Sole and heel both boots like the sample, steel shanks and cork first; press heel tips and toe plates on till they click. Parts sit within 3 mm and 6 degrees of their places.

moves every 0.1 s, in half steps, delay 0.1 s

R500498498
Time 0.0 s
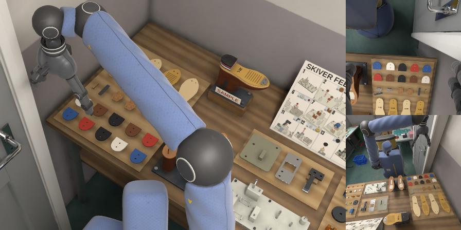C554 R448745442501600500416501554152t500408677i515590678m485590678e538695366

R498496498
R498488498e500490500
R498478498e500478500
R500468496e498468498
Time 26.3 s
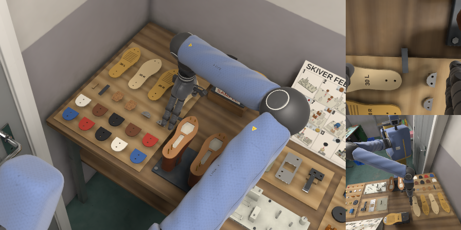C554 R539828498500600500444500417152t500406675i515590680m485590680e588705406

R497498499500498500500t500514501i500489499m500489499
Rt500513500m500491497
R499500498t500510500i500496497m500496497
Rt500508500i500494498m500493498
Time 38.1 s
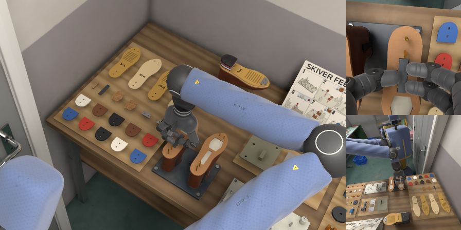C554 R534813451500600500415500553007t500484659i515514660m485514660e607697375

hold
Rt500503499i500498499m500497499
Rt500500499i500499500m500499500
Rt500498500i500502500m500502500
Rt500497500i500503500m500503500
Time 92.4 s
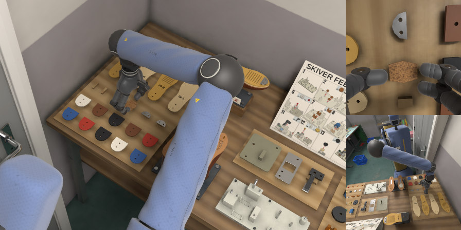C554 R492839508501600496431498427045t500465659i515533660m485533660e553708431

R496492498502536499500e508512502
R496492498502536499500e507512503
R499494498502538499500e508514502
R499494498500538500500
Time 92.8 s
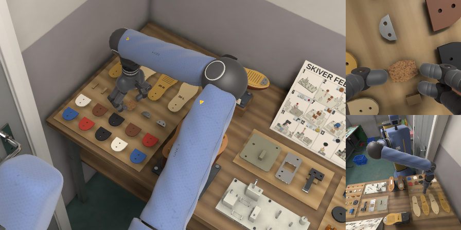C554 R491838508501600497416500446045t500465659i515533660m485533660e555709431

R499492498500536500500
R499492498502536499500
R497494499502536499500
R497494499503536501500
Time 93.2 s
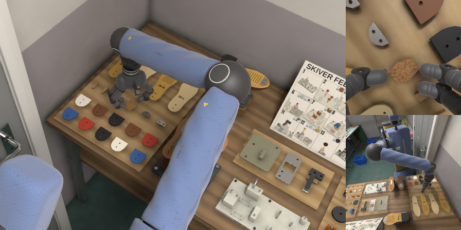C554 R492837508501600498404500473045t500465659i515533660m485533660e557712431

R499494498502536499500
R499492498500536500500e504508502
R497492499500536500500
R497494499502536499500
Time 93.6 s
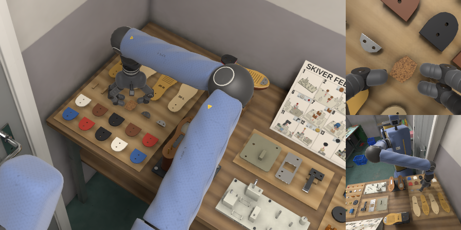C554 R492836508500600499400500500045t500465659i515533660m485533660e559714431

R499494498502538499500
R499492498502538499500
R497492499502536499500
R496494498500534500500
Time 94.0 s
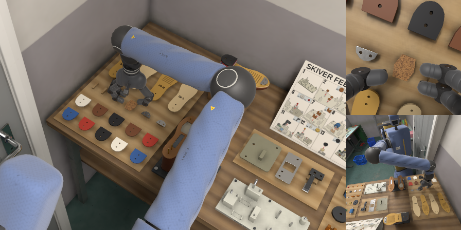C554 R492835508500600500405500532045t500465659i515533660m485533660e562717431

R496494498501530502500e502500499
R499496498502522499500e493486497
R499494498502516499500e490484499
hold
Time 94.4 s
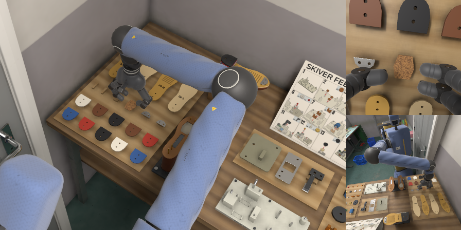C554 R492834508500600500413500550045t500465659i515533660m485533660e562716430

R497496499500502500500
hold
hold
R499504498t500502500i500497500m500497500
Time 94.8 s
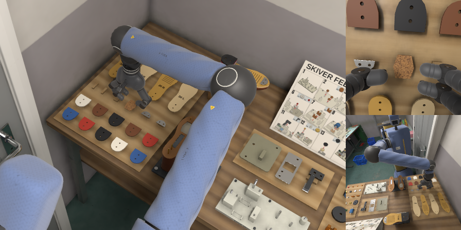C554 R492834508500600501415500553045t500465659i515533660m485533660e561714430

R499510498t500499500i500499499m500499499
R497518499498500501500t500502499i500497499m500497499e495512508
R497522499t500502500i500499500m500499500
R496522498
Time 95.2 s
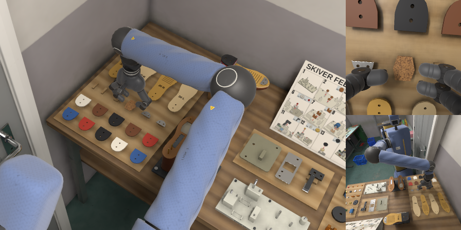C554 R492837508500600500415500553043t500466659i515531659m485531659e561715431

R498520497t500501500
R499514498
R499506498
R497500499
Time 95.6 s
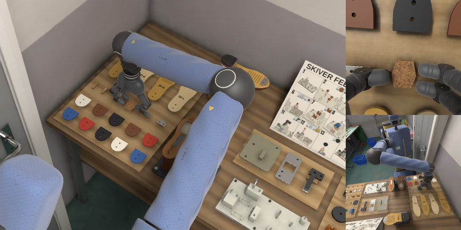C554 R492841508500600500415500553040t500468659i515531660m485531660e561718432

hold
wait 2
Rt500505500i500495500m500495500
hold
Ri500495500m500495500
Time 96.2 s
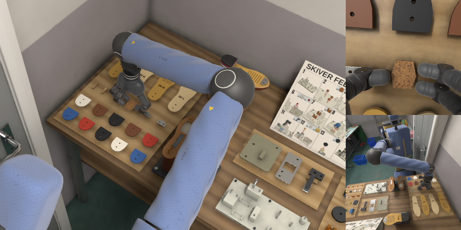C554 R492842508500600500415500553036t500470659i515529660m485529660e561719432

Rt500503500i500495500m500495500
Ri500495500m500495500
Rt500498500i500499500m500501500
Rt500500498i500499499m500499499
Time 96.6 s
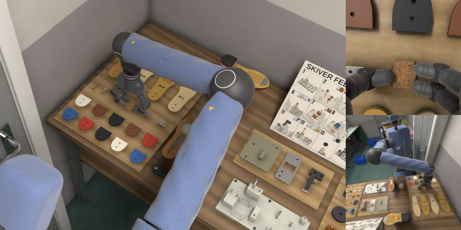C554 R491841508500600500415500553030t500472659i515524660m485525660e561718432

Rt500503497i500498498m500497498
Rt500507497i500495498m500494498
Ri500494498
R499494498
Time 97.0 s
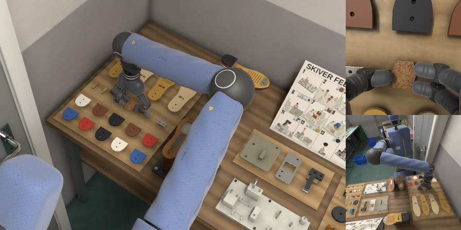C554 R492842508500600500415500553030t500472658i515524660m485525660e561719432

R499486498
R499472498
R500458496
R506442491
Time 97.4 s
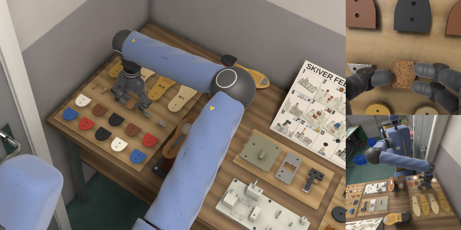C554 R492838508500600500415500553030t500472658i515524660m485524660e561717431

R514430484e510462478
R526428474e519454467
R539430464
R551440454
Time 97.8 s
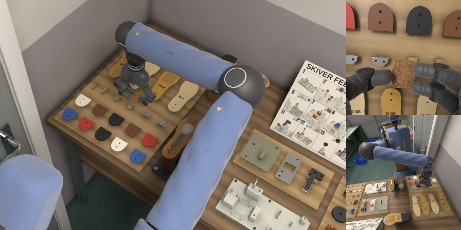C554 R497823504500600500415500553030t500472658i515524660m485524660e565708425

R561450446e548458442
R566456440e545446432
R569460436e551458431
R571464437e560478430
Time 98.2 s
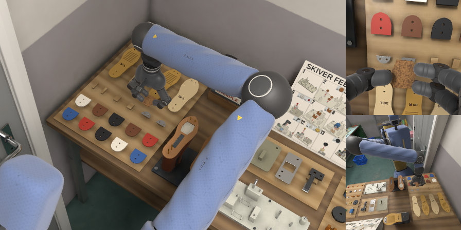C554 R511813492500600501415499553030t500472658i515524660m485524660e576698411

R573466436499502498500e562486429
R573470436e560490430
R570474438e559494428
R565484441e553502434
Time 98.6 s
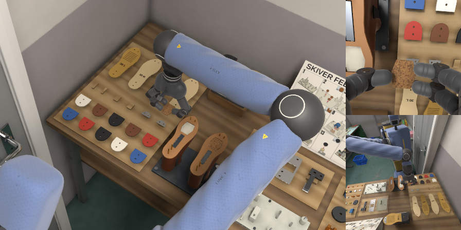C554 R529806477500600501416499554030t500472658i515524660m485524660e593693390

R558498445e550510443
R548508456500500500500e541514456
R537516468
R523516476
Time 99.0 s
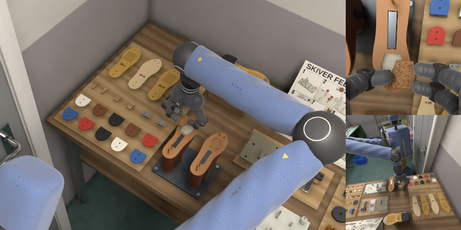C554 R540807467499600501416499554030t500472658i515524660m485524660e601694381

R512514485
R505510492499500498500
hold
hold
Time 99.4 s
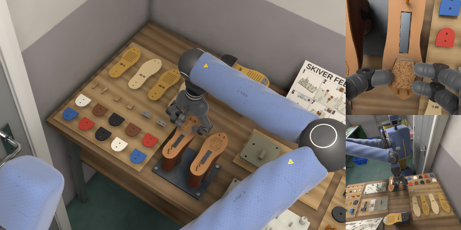C554 R543810465500600501416499554030t500472658i515524660m485524660e605697378

hold
R497498499500498500500
R498504501500494500500
R498508501500494500500
R497508499
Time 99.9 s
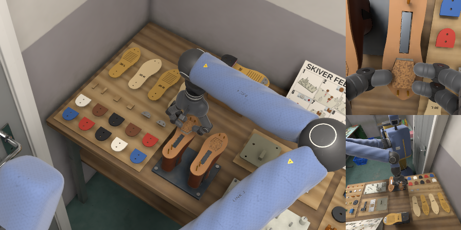C554 R543811465500600501414499551030t500472658i515524660m485524660e605697378

R497504499
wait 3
R496498498
hold
hold
